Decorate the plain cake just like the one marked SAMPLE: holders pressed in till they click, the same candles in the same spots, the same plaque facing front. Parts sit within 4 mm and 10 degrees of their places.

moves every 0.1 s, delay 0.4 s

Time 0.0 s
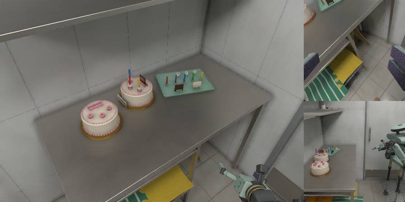C542 R574682357500555583594528482120e588722255

hold
R500498500
R500493500e500493500
R500486500e500486500
R500479500e500479500
R500475500e499475501
R500475500e500475500
R500477500e500477500
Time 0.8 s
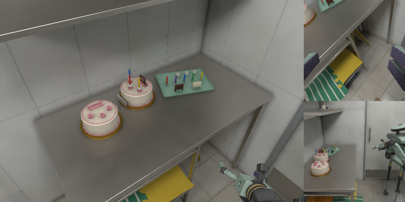C542 R574679357500555583594528482120e588718255

R500477500e500478500
R500477500e500477500
R500479500e500479500
R500482500e500482500
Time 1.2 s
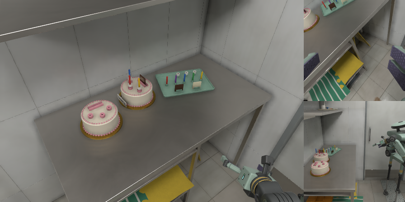C542 R574669357500555583594528482120e588710255

R500483500e500482501
R500480500e501480500
R500480500e501481499
R500484500e502483499
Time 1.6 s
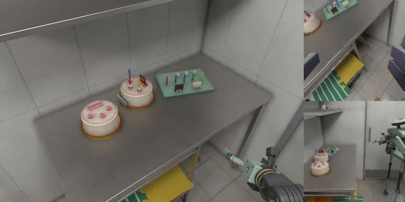C542 R574660357500555583594528482120e588700255

R500490500
hold
hold
hold
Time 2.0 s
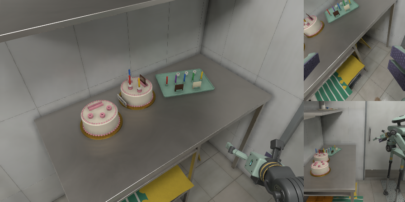C542 R574651357500555583594528482120e588692255

hold
hold
B502499500
B508497500
B518494500
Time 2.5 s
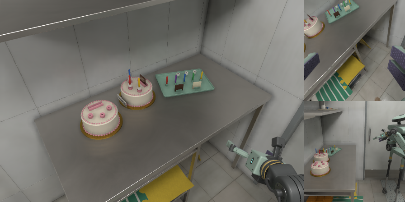C542 R574650357500555583594528482120e588689255

B529490500
B539486500
B548483500
B554481500
B558479500
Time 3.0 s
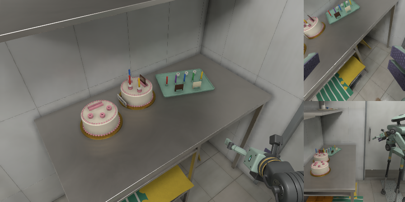C542 R572649360500555583594529482120e586689258

B561478500
B560479500
B558480500
B556480500
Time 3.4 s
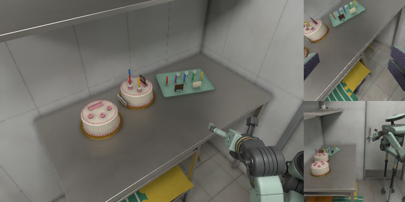C542 R561650378500555583594528482120e575689276

B552481500
B544484500
B535488500
B525491500
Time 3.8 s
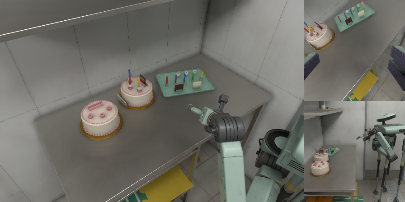C542 R547650403500555583594528482120e561689300

B515495500
hold
hold
hold
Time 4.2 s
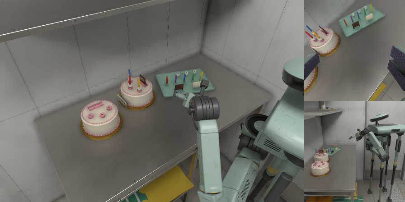C542 R536650421500555583594528481120e550689319

hold
hold
hold
R499504510500500500460
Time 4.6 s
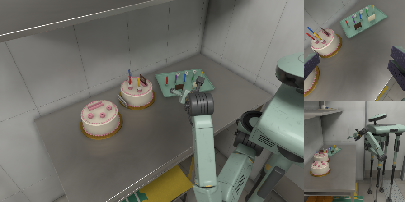C542 R534650424500555583594528482120e548689322

R498508521499499500460
R495513534499497499460
R492516543499495498460
R491517548498493498460
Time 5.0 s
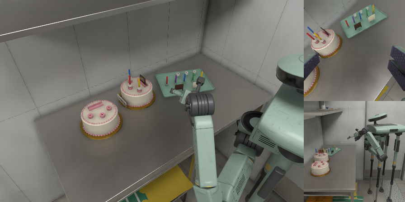C542 R534650424500555583594528482120e548689322

R492516548497492498460
R493517548497491497460
R494517548498491497460
R496517550498491497467
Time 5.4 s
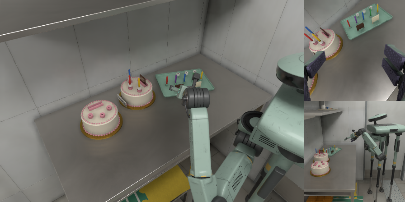C542 R532655438497557582595526485099e543686326

R497517549498491497500
R498517549497491497500
R500517550498491496500
R502517549498491496500e484470545
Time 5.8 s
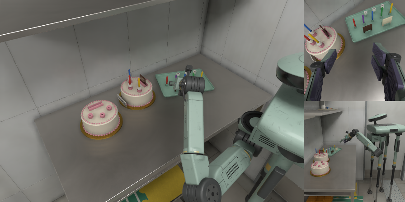C542 R529663459490561579598522496062e536672334

R503517550498490497500e475489556
R505517548499490497500e474501560
R506517548499491496500e477506561
R508517549498491496500e480510566
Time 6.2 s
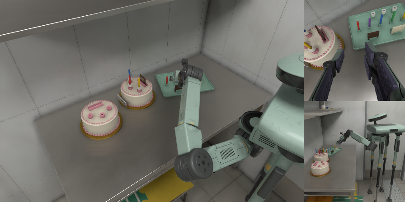C542 R528670481484565574598516507038e529655349

R509518549498491496500e487509565
R511519548499491496500e496502561
R513519547499491497500e502496557
R514519546499491497500
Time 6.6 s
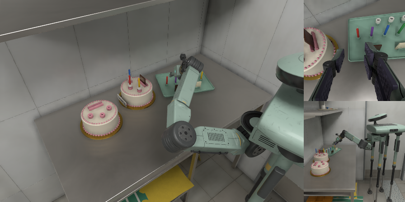C542 R530678503478569569597511520038e519653375

R515519545499491496500
R517521545500491496500
R518523543500493497500
R518525539500495497500
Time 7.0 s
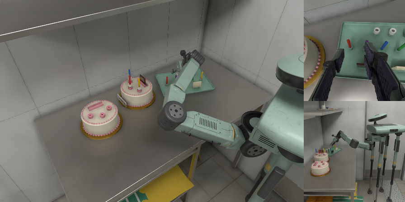C542 R535687524473572564594506533038e516654403

R516526533500496498500
R510522522
R505516512
R501509504
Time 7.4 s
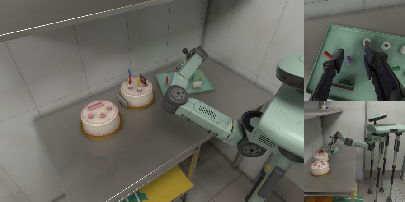C542 R542696543470575559590502544038e521655426

R500503501
hold
R500500500
R500501501
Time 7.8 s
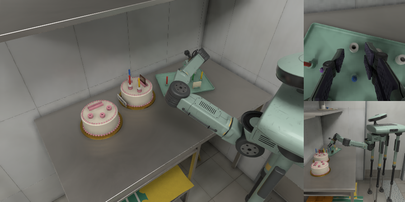C542 R547705554469576557588500547038e525660438

R497508504
R494516506
R493520507
R494519508
R496515507
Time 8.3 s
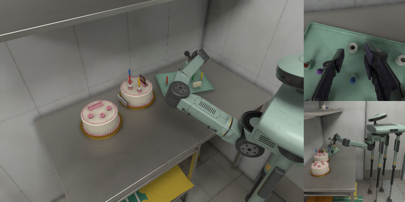C542 R546707555469576558588500547038e525661438

R498510505
R499505502
hold
hold
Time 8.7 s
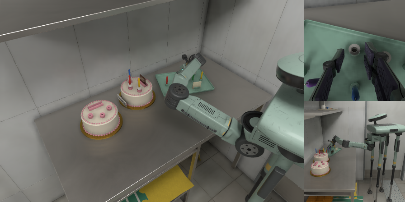C542 R544715558469576558588500547038e525665440

R500500500500500500462
hold
hold
hold
hold
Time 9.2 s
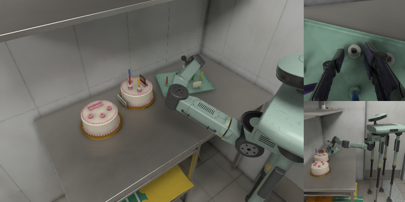C542 R543717558469576558588500547038e525666441

hold
hold
hold
hold
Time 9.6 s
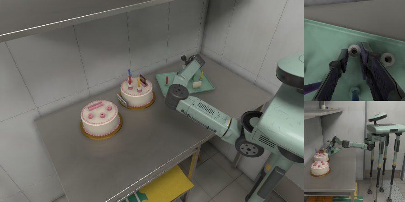C542 R543717559469576558588500547022e525666441

hold
R500493500
R500484500
R500477500
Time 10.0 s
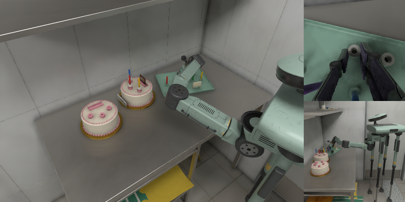C542 R543717559469576558588500547021e525666441

R500472499
R498464494500497500500
R494455488500493500500
R489455478500488500500e502481490
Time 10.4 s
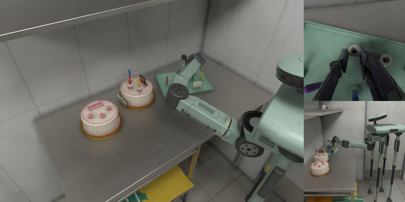C542 R543713558469576558588500547021e525665441

R484461469500484500500e497490487
R479470464499482500500e493501488
R476476462499481500500e494499487
R474482461500480500500
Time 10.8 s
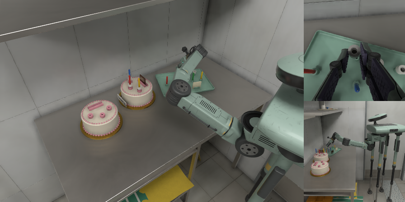C542 R542698556467575557586500551021e527657438

R471484459500479501500
R470487460499480501500
R469490462499481500500
R467491462499480500500
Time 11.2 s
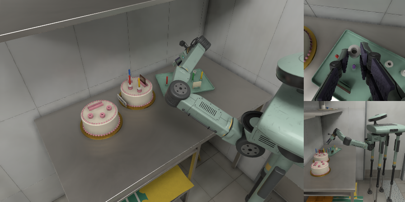C542 R534683541454576547571499571021e524655432

R467492462499480500500
R465493462500480500500
R464493463500480500500
R464494464499480500500
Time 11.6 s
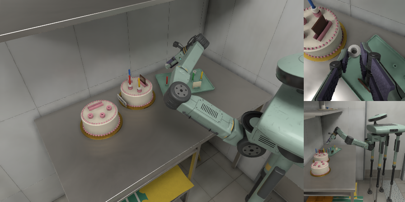C542 R521677523442575531547500588021e523650423

R463495465499480500500
R463496467500481500500e497500489
R462497467500481501500e500496489
R462498468500481501500e502494490
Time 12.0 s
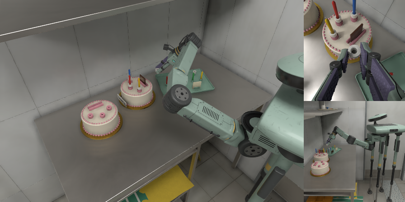C542 R506674507436575513519499598021e522646414

R461497469500481500500
R459498469500481500500
R459500471499481501500
R459501473500481501500
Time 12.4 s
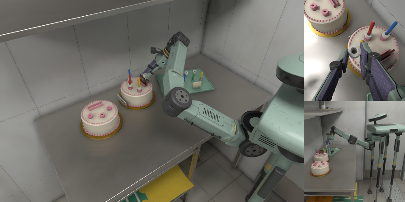C542 R489672492435576493489500599021e521645408

R459503475500481501500
R456508474500482501500
R454512476500485501500
R457519481500489501500
